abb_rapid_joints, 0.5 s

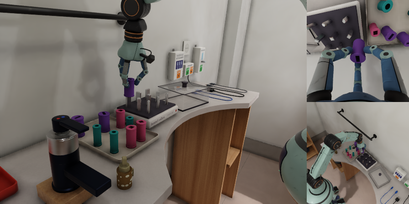R joints -18 33 88 -13 43 -33, 565 151 159, 19 -6 -98, 51 86 5, 33, tips 0 -23 146, 22 12 146, -22 12 146. Torso joints 284. Base. Camera -18 639 350, 65 -69 -33, -72 -70 4
MoveAbsJ [-17.5,33.2,88.3,-13.2,42.5,-33.0], vmax, fine, tool0;
g_MoveTo 32.7;
Set_thumb [0.0,-23.3,146.2];
Set_index [21.6,12.2,146.4];
Set_middle [-21.6,12.4,146.1];
Set_torso [283.7];
Set_base [0.0,0.0,0.0];

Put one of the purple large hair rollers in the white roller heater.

MoveAbsJ [-7.7,36.5,81.8,-7.3,44.3,-52.2], vmax, fine, tool0;
g_MoveTo 17.7;
Set_thumb [0.0,-11.0,140.8];
Set_index [4.2,2.7,137.8];
Set_middle [-5.7,3.2,139.1];
